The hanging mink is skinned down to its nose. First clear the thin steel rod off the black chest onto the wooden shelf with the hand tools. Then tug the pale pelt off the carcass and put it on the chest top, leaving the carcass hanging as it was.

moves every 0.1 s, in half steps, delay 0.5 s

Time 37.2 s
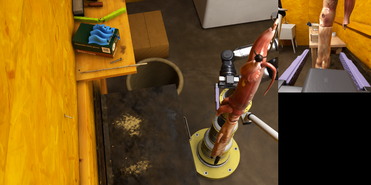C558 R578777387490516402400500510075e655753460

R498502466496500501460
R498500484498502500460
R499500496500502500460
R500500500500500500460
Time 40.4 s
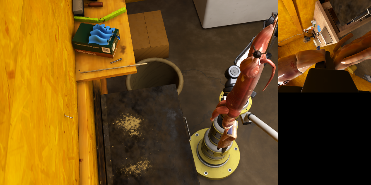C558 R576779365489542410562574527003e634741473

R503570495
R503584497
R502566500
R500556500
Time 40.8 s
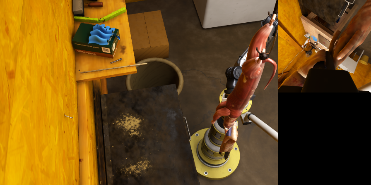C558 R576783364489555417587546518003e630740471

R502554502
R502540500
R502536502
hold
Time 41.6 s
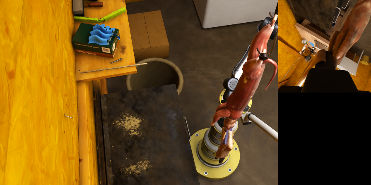C558 R576799363489555417588544518003e627739467

R500508500497456568518
R498484500493454577500
R496470501491454586513
R497464503492456592500
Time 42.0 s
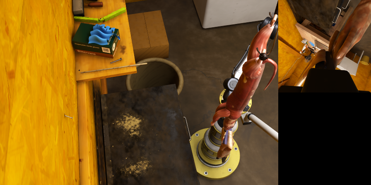C558 R576799363489554416583552522009e627740467

R497458503491458596500
R495454503490460603500
R495452505491464607500
R495454505491468608500
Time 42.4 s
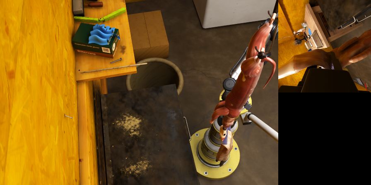C558 R575798363490544411530587539040e629743468

R495456505489472609500
R495458505490476611500
R497464505491482607500
R497472503486490577500
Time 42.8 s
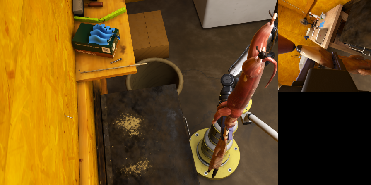C558 R575788364490529405450581530040e633748470

R498480502483498543500
R500490502487500517500
hold
R498500500500500500500
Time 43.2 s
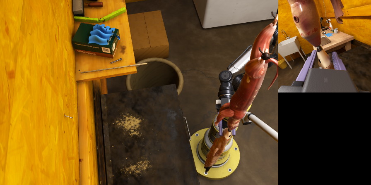C558 R574779365490513401402518512040e637755470

hold
hold
hold
hold
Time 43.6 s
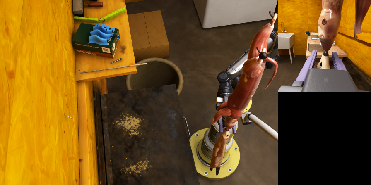C558 R573776365490503401401500510040e637758470

hold
hold
hold
hold
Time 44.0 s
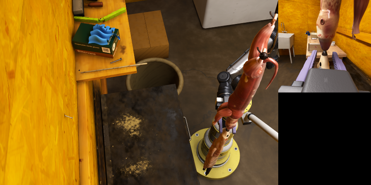C558 R573776365490503401401500510040e637758470

hold
hold
hold
hold
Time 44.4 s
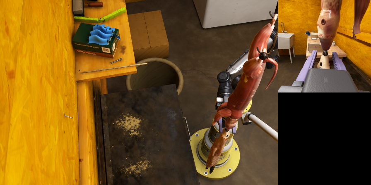C558 R573776365490503401401500510040e637758470

hold
hold
hold
hold
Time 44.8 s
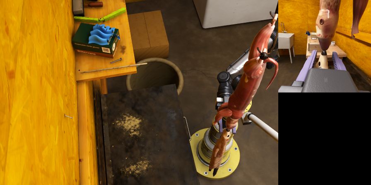C558 R573776365490503401401500510040e637758470

hold
hold
hold
hold
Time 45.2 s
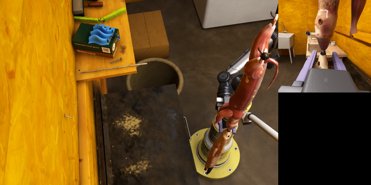C558 R573776365490503401401500510040e637758470

hold
hold
hold
hold
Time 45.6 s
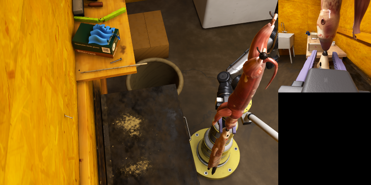C558 R573776365490503401401500510040e637758470

hold
hold
R500494498500500500480
R497490497500500500460
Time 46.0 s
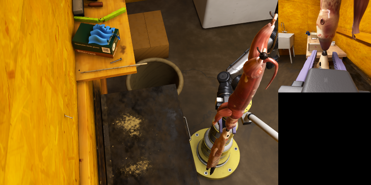C558 R573776365490503401401500510040e637758470

hold
R500498500
hold
R500500500501500496500
R500500500502506473500
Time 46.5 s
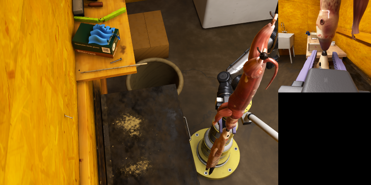C558 R573775365490503401401500510028e637758469

R500500500502512446500
R502500500501518424500
R502502502500522410500
R504502501499526406500
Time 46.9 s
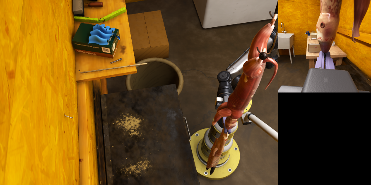C558 R573775365490503401401500510003e637757469

R502504500498528408500
R502504500493528415500
R502504500493528424500
R502506500495528431500
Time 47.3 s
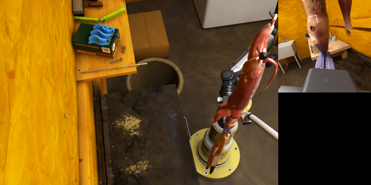C558 R573775365483511402412543520002e638753474

R502508500494522446500
R500512500495518458500
R500514498498516462500
R502516498497514460500
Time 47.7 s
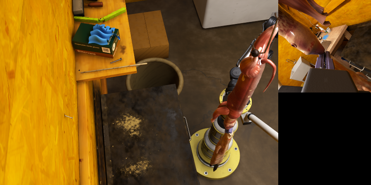C558 R574775365473522406462587532002e636748480

R502520498497514460500
R502522498493518448500
R501522496485522432500
R503524495478526419500
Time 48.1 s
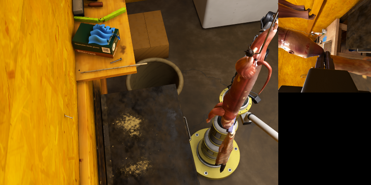C558 R574774366467528410500596529002e634745483

R503528497474528412500
R502530498476528409500
R500534498479526416500
R500526498482522430500
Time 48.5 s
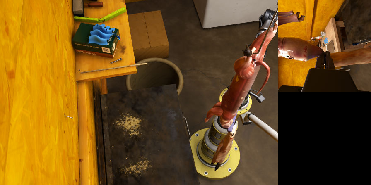C558 R574773365465530411532593519002e632743484

R500500500480520449500
R500498500485514462500
R500500500494506481500
hold
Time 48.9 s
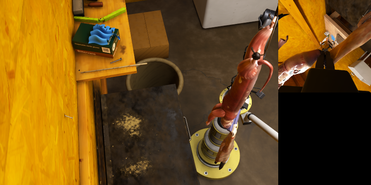C558 R575775365466533412581558490002e631743483

hold
hold
hold
hold
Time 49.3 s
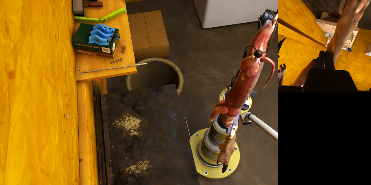C558 R575776365467535412593525474002e632743482

hold
hold
hold
hold
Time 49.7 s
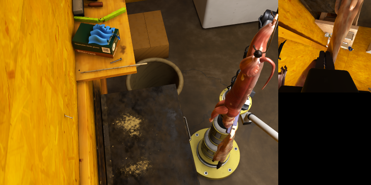C558 R575776365467535412593525474002e632743482

hold
hold
hold
hold
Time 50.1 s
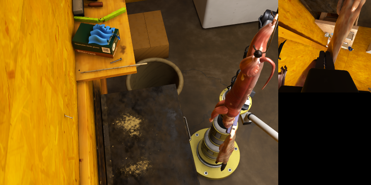C558 R575776365467535412593525474002e632743482

hold
hold
hold
hold
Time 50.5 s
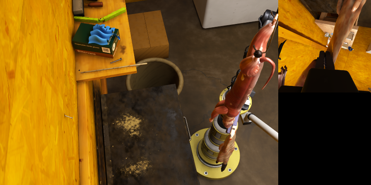C558 R575776365467535412593525474002e632743482

hold
hold
hold
hold
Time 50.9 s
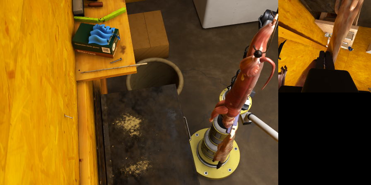C558 R575776365467535412593525474002e632743482

hold
hold
hold
hold
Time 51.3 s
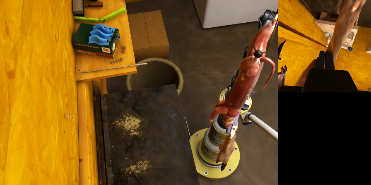C558 R575776365467535412593525474002e632743482

hold
hold
hold
hold
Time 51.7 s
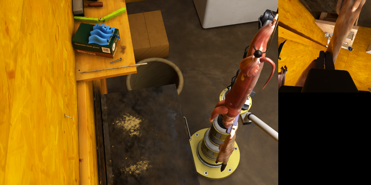C558 R575776365467535412593525474002e632743482

hold
R501518506
R497538513
R466538520
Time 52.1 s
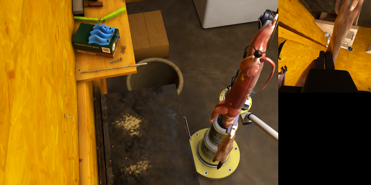C558 R575776365467535412593525474002e632743482

R430520524500502498500e527502445
R409496514498502498500
R402478499495502497500
R404462483495504495500
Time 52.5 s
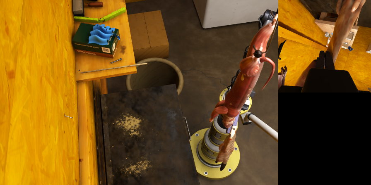C558 R575779366467535412593525474002e632743482

R410454471492504493500
R413450466490504494500
R415448466490504494500
R415448466490504494500
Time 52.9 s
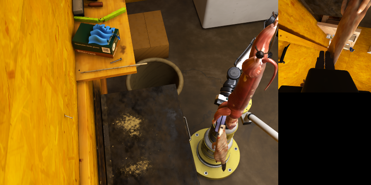C558 R559781369467534412593524474002e633741468

R413450466490504494500
R407458469490506494500
R404470472492508492500
R400496483494510491500
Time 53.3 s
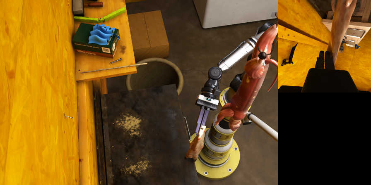C558 R539771363466531411594518470002e619738456

R401524496496514491500
R410548508500518490500
R420566518504520491500
R428578528505518493500
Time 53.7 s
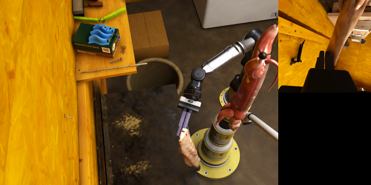C558 R519762356465528411594511467002e602739446

R438582534505518493500
R450586544506516490500
R462586551507514492500
R474588557507512494500
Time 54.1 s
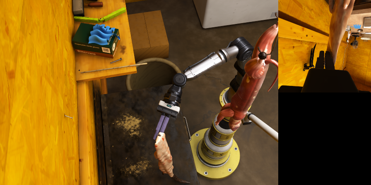C558 R498768356458530415590504457002e589742441

R483586561507510494500
R488586564507508492500
R490586566507508494500
R490586566507508494500
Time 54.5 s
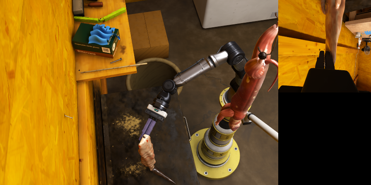C558 R485787364450536422584500446002e582746440

R488586566507508494500
R488586566507508494500
R490586566507508494500
R490586566507510494500
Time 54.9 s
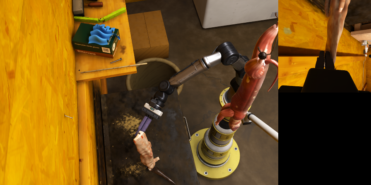C558 R482806378446542427580499440002e578748443

R490586566507510494500
R488584566507508494500
R488584566507508494500
R490586566507508494500
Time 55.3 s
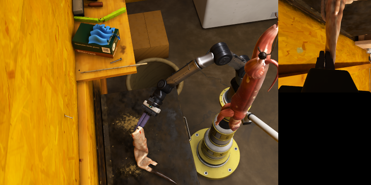C558 R479825393444548433577500436002e572753446

R490584566507508494500
R491582568505506495500
R489580568503506497500
R490576566504504499500e457544536
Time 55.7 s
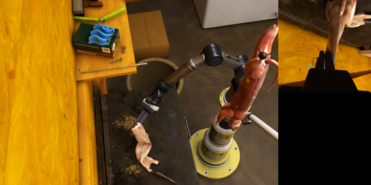C558 R477844407442553439572500431002e564760450

R491568561504504499500
R494550548
R495532534
R498518517
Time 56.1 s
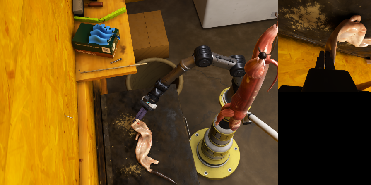C558 R475863422441558444569500428002e555770457

hold
hold
hold
R500500500500500500537
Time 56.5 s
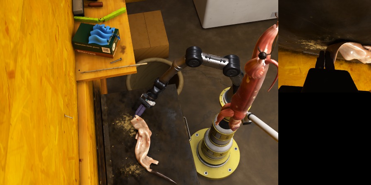C558 R473876434440559446568501426002e549777463

hold
hold
hold
hold
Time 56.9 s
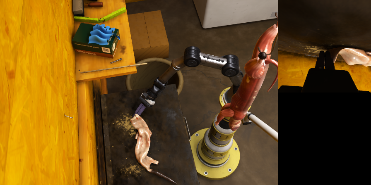C558 R473877435440559446568501426002e548778464

hold
R507492505
R518482516
R531468528500500500503
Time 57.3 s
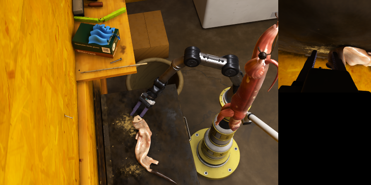C558 R473877436440559446568501426039e548778464

R542452540
R547438545500500500511
R548428542
R548422541500498498512
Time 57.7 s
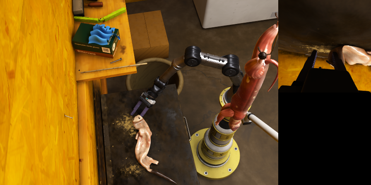C558 R475875437440559446567501426039e550776465

R544418539
R541420536500500500510
R538426533
R533438528500500500505
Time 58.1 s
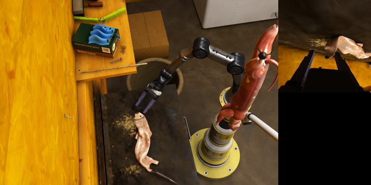C558 R485862446440559446567501426053e561765469

R523456520
R513474511
hold
R502498500
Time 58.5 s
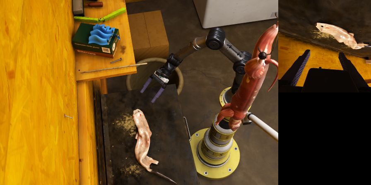C558 R494845454440559446567501426075e576753470

hold
R500500500
hold
hold
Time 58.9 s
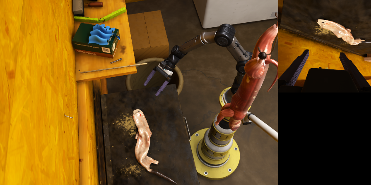C558 R497838457440559446567501426080e582749469

hold
hold
hold
hold
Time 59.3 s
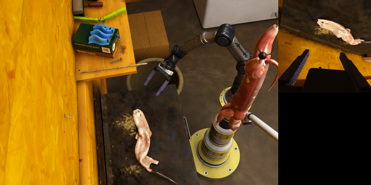C558 R498838457440559446568501426080e582749469

hold
hold
hold
hold
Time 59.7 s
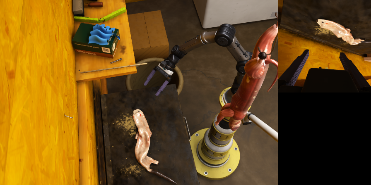C558 R498838457440559446568501426080e582749469

done
